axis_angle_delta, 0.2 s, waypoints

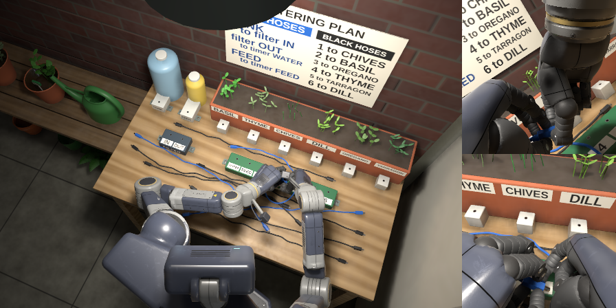R 505 82 969, -20 49 -85, 98 10 -17, 2, tips 18 34 106, 19 57 108, 7 45 63, -10 42 56, -22 41 51. L 502 95 990, 53 -19 -83, -83 7 -55, 6, tips 15 -36 124, 23 -58 125, 6 -57 125, -10 -40 59, -21 -40 53. Base. Camera -24 -114 2372, 33 27 -91, 61 -79 -2

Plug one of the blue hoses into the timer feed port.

right position: 0.0 0.0 0.0; rotation: -0.06 0.93 -0.35 0.1; gripper: 0.3; thumb: 0.0 -0.2 0.0; index: 0.0 0.1 0.0; middle: 0.0 0.0 0.1; ring: 0.0 0.0 0.0; little: 0.1 -0.1 0.1
left position: 0.0 0.0 0.0; gripper: 0.0; thumb: 0.2 -1.9 -0.7; index: -0.1 0.9 -0.3; middle: 0.0 1.0 -0.4; ring: 0.0 -0.1 -0.1; little: 0.0 -0.1 -0.1
base: 0.0 0.0 0.0
